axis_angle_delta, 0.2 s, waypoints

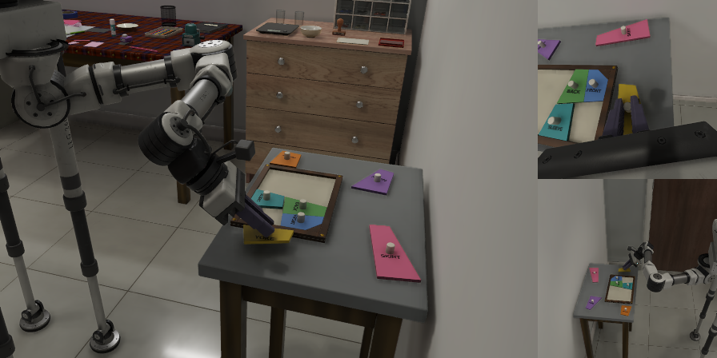R 769 -96 806, 66 26 -71, 37 -93 0, 12. Base. Camera 987 -734 1262, -28 83 -48, 94 34 3

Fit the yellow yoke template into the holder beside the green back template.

position: 0.1 0.8 1.6; rotation: 0.00 0.00 -1.00 6.0; gripper: 0.0
base: 0.0 0.0 0.0
